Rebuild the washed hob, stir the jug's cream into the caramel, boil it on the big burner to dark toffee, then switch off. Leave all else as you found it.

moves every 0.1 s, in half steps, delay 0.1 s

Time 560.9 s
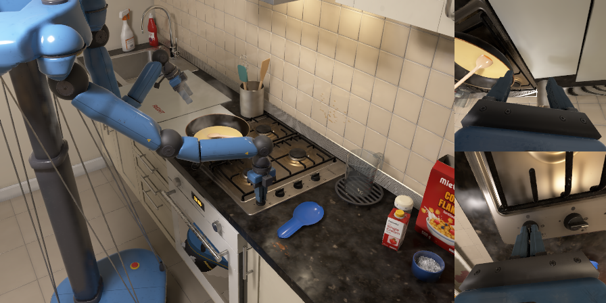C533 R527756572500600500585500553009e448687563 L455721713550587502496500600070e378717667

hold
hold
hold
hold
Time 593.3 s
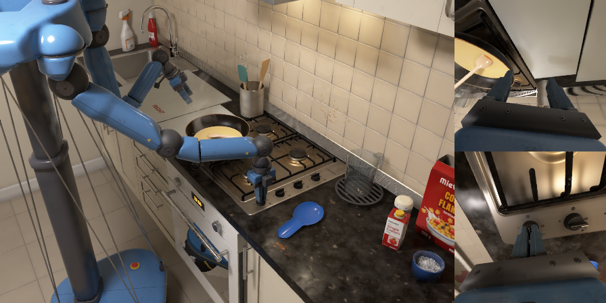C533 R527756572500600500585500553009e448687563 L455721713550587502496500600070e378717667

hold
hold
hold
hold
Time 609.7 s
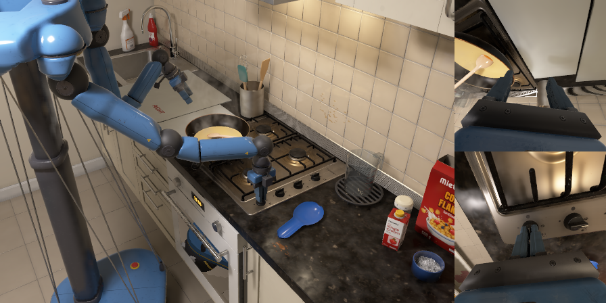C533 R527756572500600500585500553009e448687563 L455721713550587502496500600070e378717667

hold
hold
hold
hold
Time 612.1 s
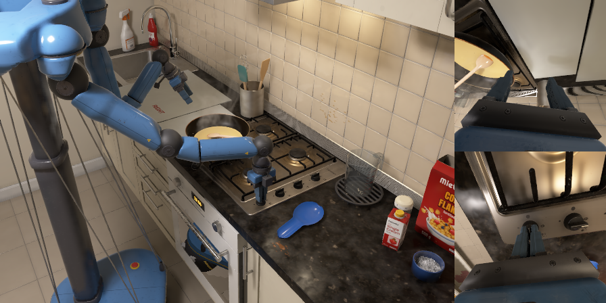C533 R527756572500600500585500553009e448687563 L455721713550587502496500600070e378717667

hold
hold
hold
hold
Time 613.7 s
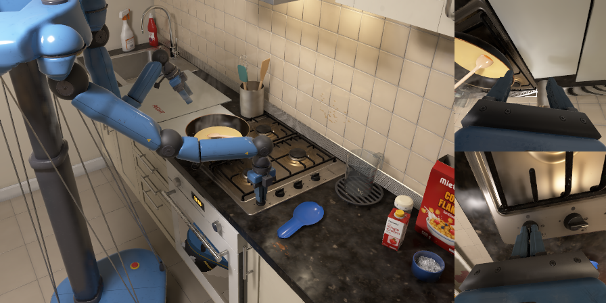C533 R527756572500600500585500553009e448687563 L455721713550587502496500600070e378717667

hold
hold
hold
hold
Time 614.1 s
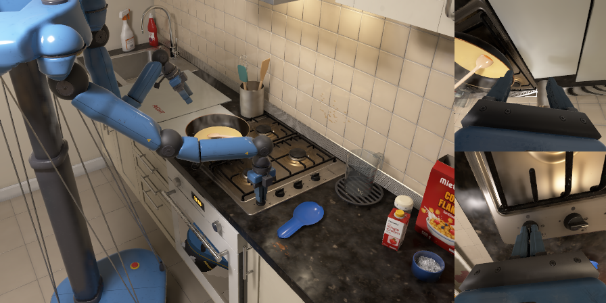C533 R527756572500600500585500553009e448687563 L455721713550587502496500600070e378717667

hold
hold
hold
hold
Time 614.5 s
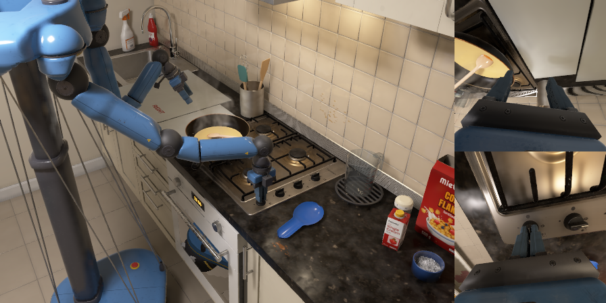C533 R527756572500600500585500553009e448687563 L455721713550587502496500600070e378717667

hold
hold
hold
hold
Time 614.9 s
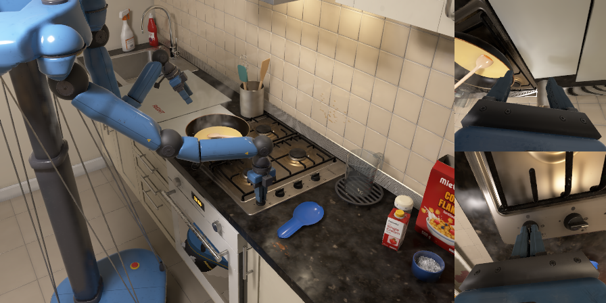C533 R527756572500600500585500553009e448687563 L455721713550587502496500600070e378717667

hold
hold
hold
hold
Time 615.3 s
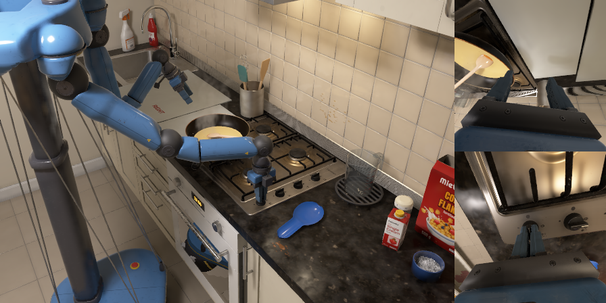C533 R527756572500600500585500553009e448687563 L455721713550587502496500600070e378717667

hold
hold
hold
hold
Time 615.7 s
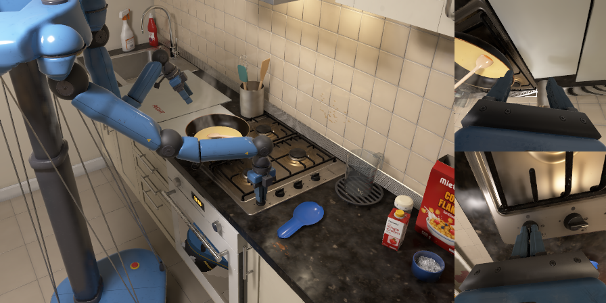C533 R527756572500600500585500553009e448687563 L455721713550587502496500600070e378717667

hold
hold
hold
hold
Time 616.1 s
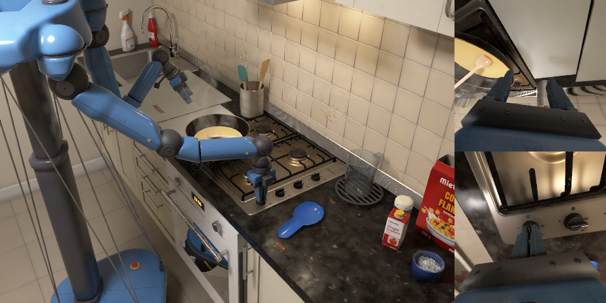C533 R527756572500600500585500553009e448687563 L455721713550587502496500600070e378717667

hold
hold
hold
hold
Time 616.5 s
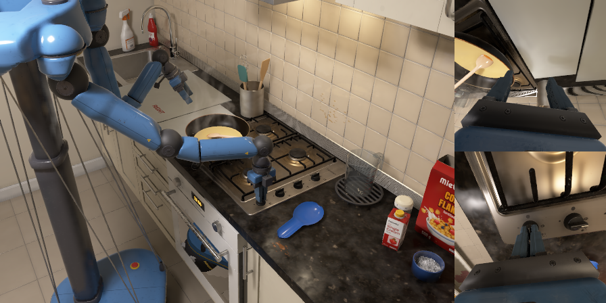C533 R527756572500600500585500553009e448687563 L455721713550587502496500600070e378717667

hold
hold
hold
hold
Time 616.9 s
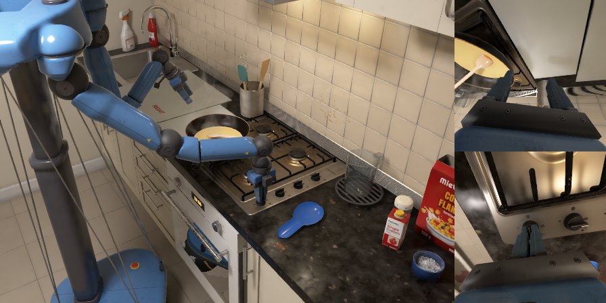C533 R527756572500600500585500553009e448687563 L455721713550587502496500600070e378717667

hold
hold
hold
hold
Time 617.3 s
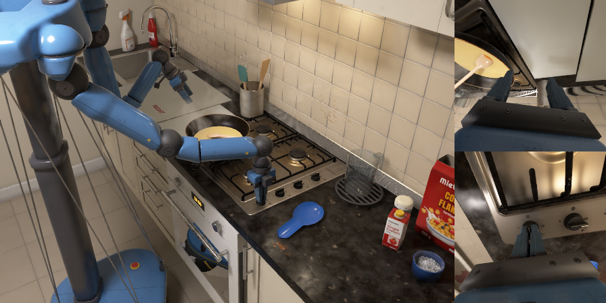C533 R527756572500600500585500553009e448687563 L455721713550587502496500600070e378717667

hold
hold
hold
hold
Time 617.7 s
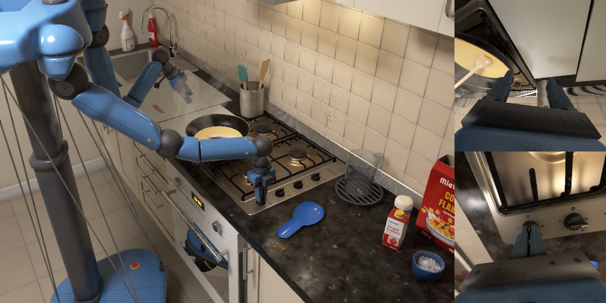C533 R527756572500600500585500553009e448687563 L455721713550587502496500600070e378717667

hold
hold
hold
hold
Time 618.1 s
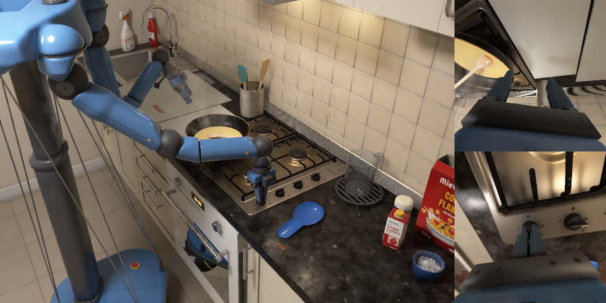C533 R527756572500600500585500553009e448687563 L455721713550587502496500600070e378717667

hold
hold
hold
hold
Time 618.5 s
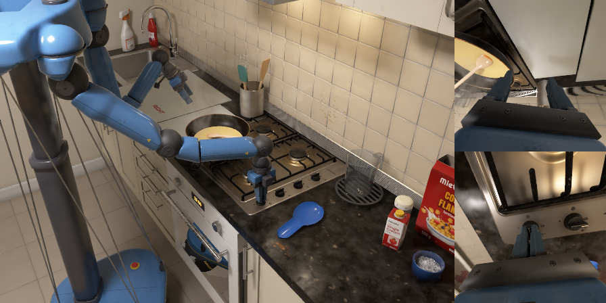C533 R527756572500600500585500553009e448687563 L455721713550587502496500600070e378717667

hold
hold
hold
hold
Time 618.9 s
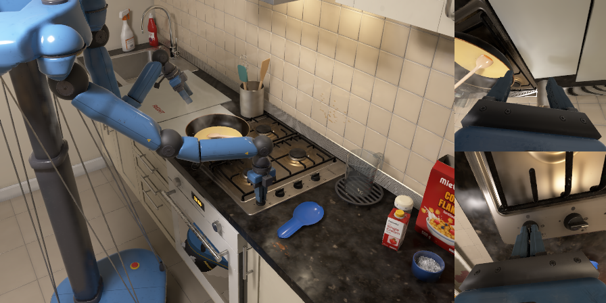C533 R527756572500600500585500553009e448687563 L455721713550587502496500600070e378717667

hold
hold
hold
hold
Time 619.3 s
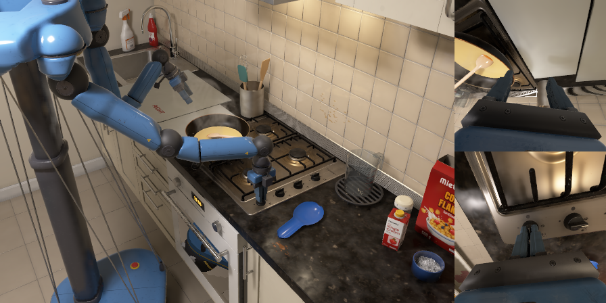C533 R527756572500600500585500553009e448687563 L455721713550587502496500600070e378717667

hold
hold
hold
hold
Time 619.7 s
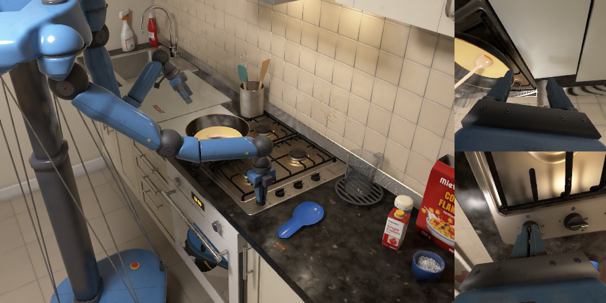C533 R527756572500600500585500553009e448687563 L455721713550587502496500600070e378717667

hold
hold
hold
hold
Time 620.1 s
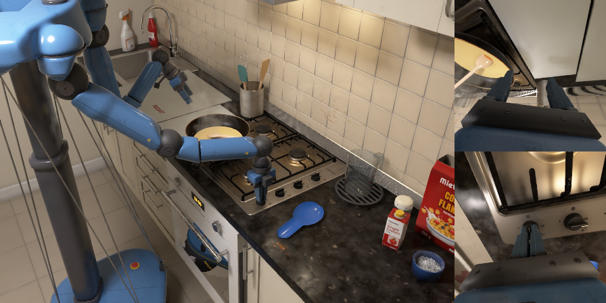C533 R527756572500600500585500553009e448687563 L455721713550587502496500600070e378717667

hold
hold
hold
hold
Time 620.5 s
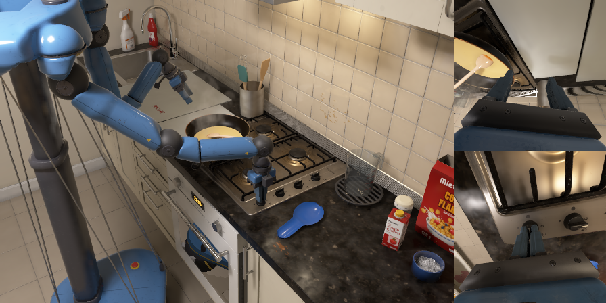C533 R527756572500600500585500553009e448687563 L455721713550587502496500600070e378717667

hold
hold
hold
hold
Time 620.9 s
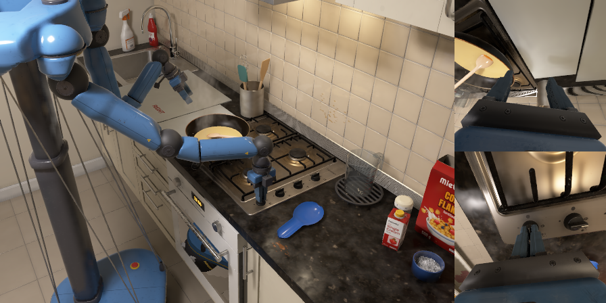C533 R527756572500600500585500553009e448687563 L455721713550587502496500600070e378717667

hold
hold
hold
hold
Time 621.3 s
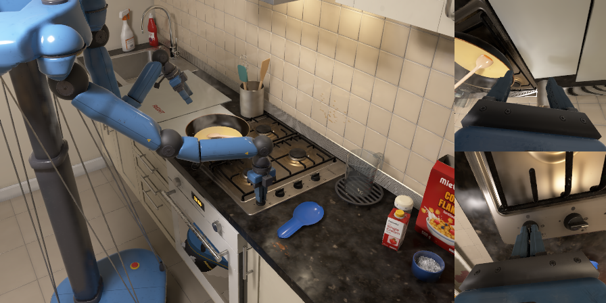C533 R527756572500600500585500553009e448687563 L455721713550587502496500600070e378717667

hold
hold
hold
hold
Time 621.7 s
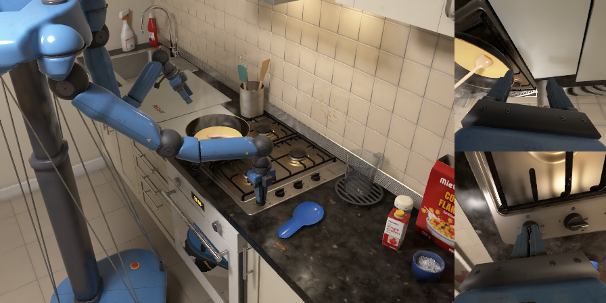C533 R527756572500600500585500553009e448687563 L455721713550587502496500600070e378717667

hold
hold
hold
hold
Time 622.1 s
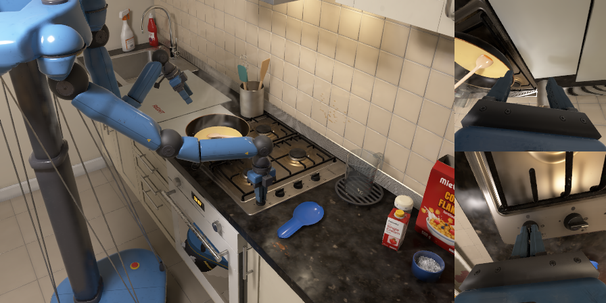C533 R527756572500600500585500553009e448687563 L455721713550587502496500600070e378717667

hold
hold
hold
hold
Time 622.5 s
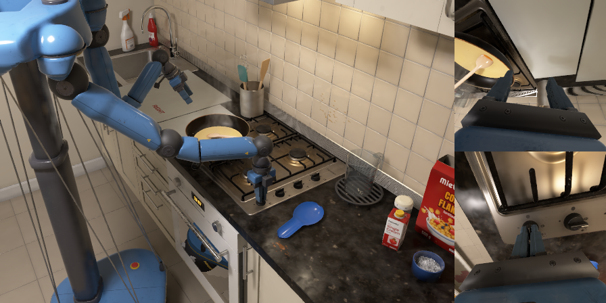C533 R527756572500600500585500553009e448687563 L455721713550587502496500600070e378717667

hold
hold
hold
hold
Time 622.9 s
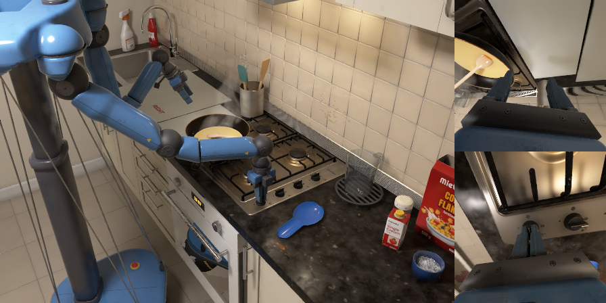C533 R527756572500600500585500553009e448687563 L455721713550587502496500600070e378717667

hold
hold
hold
hold
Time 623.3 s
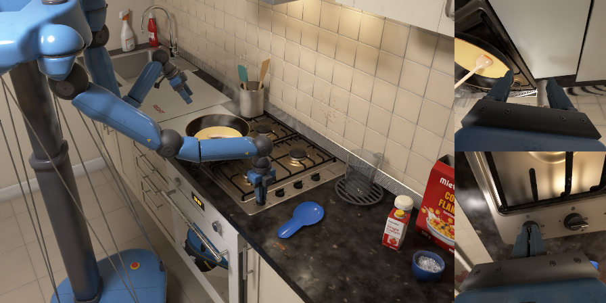C533 R527756572500600500585500553009e448687563 L455721713550587502496500600070e378717667

hold
hold
hold
hold
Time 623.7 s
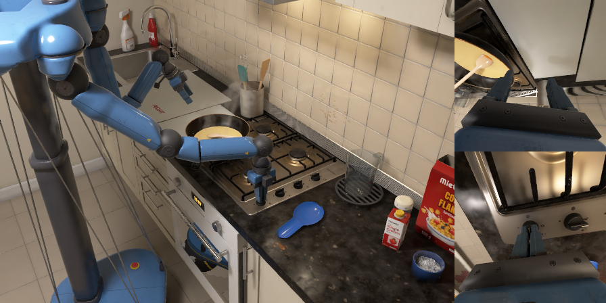C533 R527756572500600500585500553009e448687563 L455721713550587502496500600070e378717667

hold
hold
hold
hold
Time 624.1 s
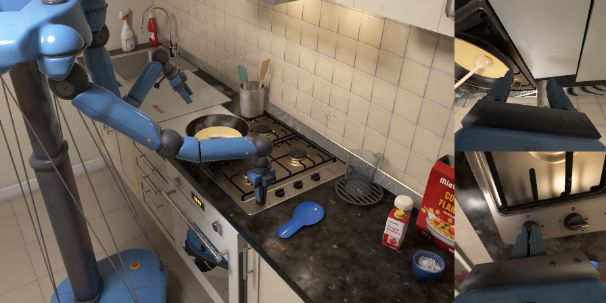C533 R527756572500600500585500553009e448687563 L455721713550587502496500600070e378717667

hold
hold
hold
hold
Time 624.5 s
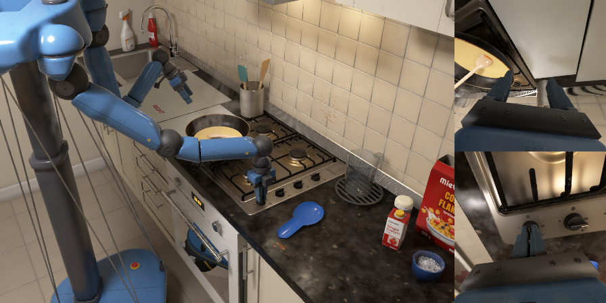C533 R527756572500600500585500553009e448687563 L455721713550587502496500600070e378717667

hold
hold
hold
hold
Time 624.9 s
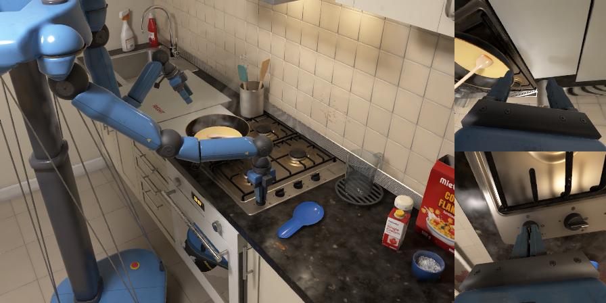C533 R527756572500600500585500553009e448687563 L455721713550587502496500600070e378717667

hold
hold
hold
hold
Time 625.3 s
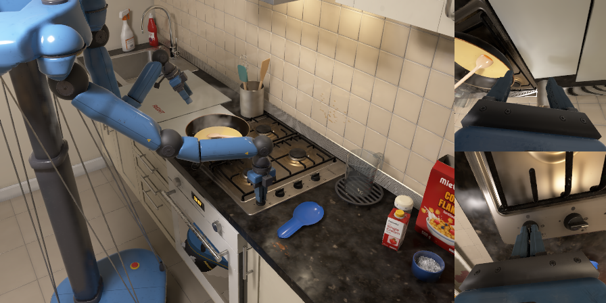C533 R527756572500600500585500553009e448687563 L455721713550587502496500600070e378717667

hold
hold
hold
hold
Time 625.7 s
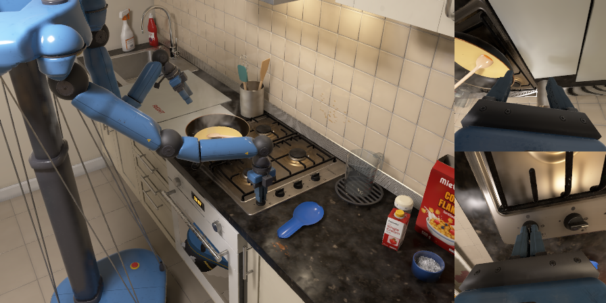C533 R527756572500600500585500553009e448687563 L455721713550587502496500600070e378717667

hold
hold
hold
hold
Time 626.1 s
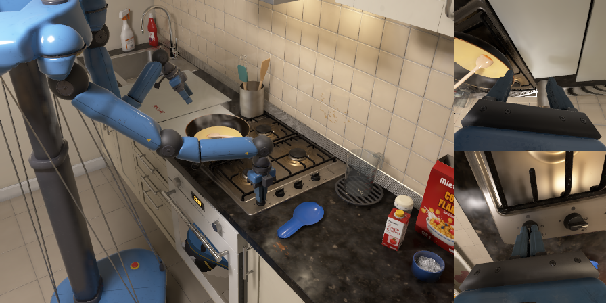C533 R527756572500600500585500553009e448687563 L455721713550587502496500600070e378717667

hold
hold
hold
hold
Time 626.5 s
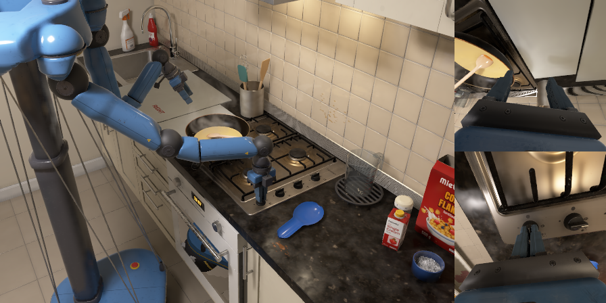C533 R527756572500600500585500553009e448687563 L455721713550587502496500600070e378717667

hold
hold
hold
hold
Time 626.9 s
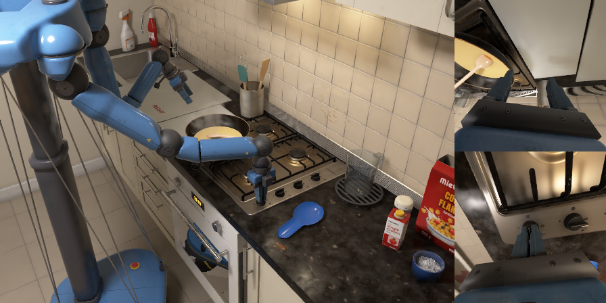C533 R527756572500600500585500553009e448687563 L455721713550587502496500600070e378717667

hold
hold
hold
hold
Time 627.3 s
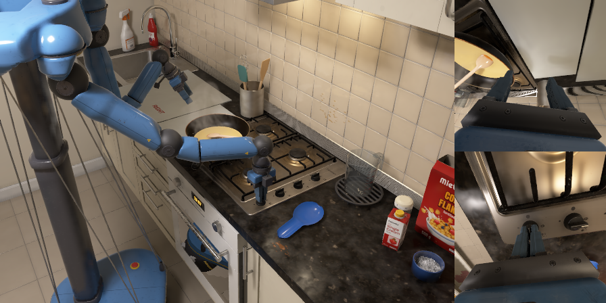C533 R527756572500600500585500553009e448687563 L455721713550587502496500600070e378717667

hold
hold
hold
hold
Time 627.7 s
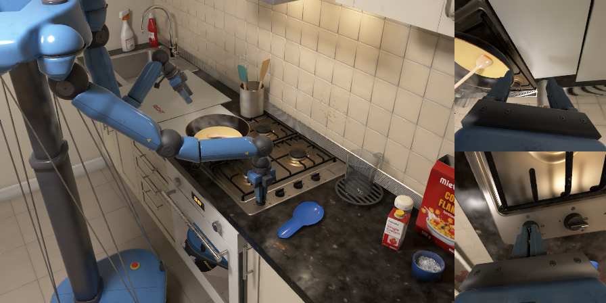C533 R527756572500600500585500553009e448687563 L455721713550587502496500600070e378717667

hold
hold
hold
hold
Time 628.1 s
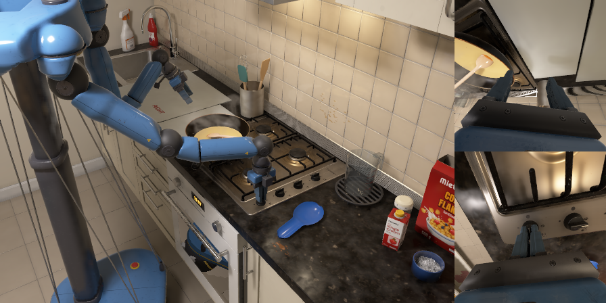C533 R527756572500600500585500553009e448687563 L455721713550587502496500600070e378717667

hold
hold
hold
hold
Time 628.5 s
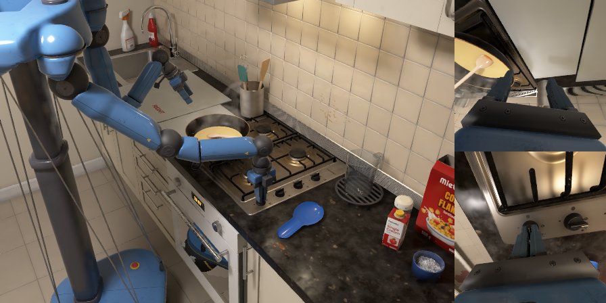C533 R527756572500600500585500553009e448687563 L455721713550587502496500600070e378717667

hold
hold
hold
hold
